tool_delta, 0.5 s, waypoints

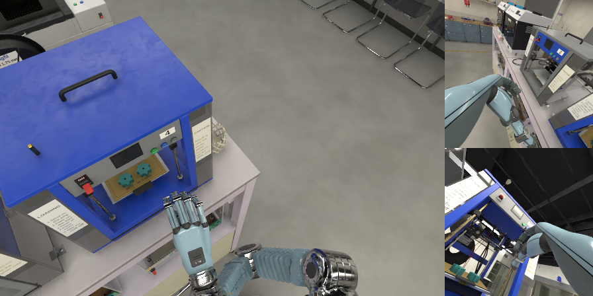R -106 701 241, -37 46 81, -11 -88 46, 29, tips 16 67 126, 25 112 127, 6 113 127, -11 113 122, -27 116 106. L -219 576 -80, -2 61 80, 87 -38 31, 108, tips 16 -23 126, 25 -155 127, 7 -155 127, -11 -156 122, -28 -156 103. Camera 840, 2 86 51, 100 -2 0

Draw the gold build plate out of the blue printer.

R547518484520510484499t500499500i500500500m500500499r500500500l500500500 L500501500500500500500
